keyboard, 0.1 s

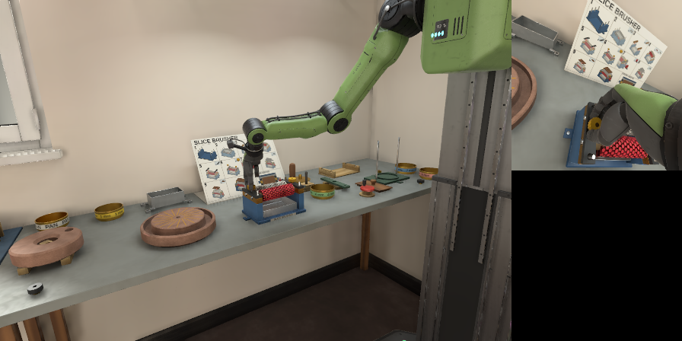R -36 312 1009, 1 99 -11, -14 11 98, 21, tips 16 27 125, 24 61 126, 6 65 125, -10 43 56. Base. Camera 438, -1 25 97, 100 5 0

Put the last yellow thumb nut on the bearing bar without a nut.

> w1 x15
